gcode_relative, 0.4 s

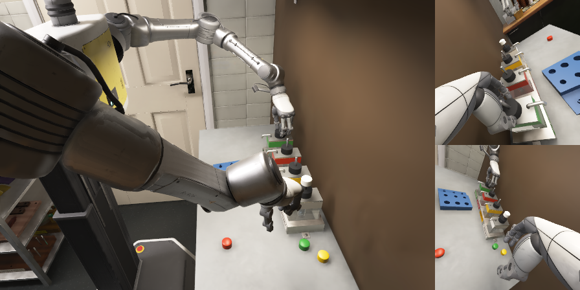R 552 -340 1100, 0 0 -100, 71 71 0, 52, tips 13 16 134, 26 85 135, 7 85 135, -11 44 71. L 685 190 1002, 0 0 -100, -29 96 0, 36, tips 14 -24 134, 25 -78 135, 4 -75 135, -11 -47 60. Base. Camera 431 -769 1615, -1 82 -57, 100 -3 -7

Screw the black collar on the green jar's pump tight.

T1 G91 G1 X0.0 Y0.0 Z0.0 A0.0 B0.0 C0.0 S52.4
T2 G91 G1 X0.3 Y-0.3 Z0.1 A0.1 B-0.1 C0.3 S39.8
T2 M100 (thumb) -0.6 2.5 -0.7
T2 M100 (index) 0.5 -3.2 0.0
T2 M100 (middle) -0.3 -3.6 -0.6
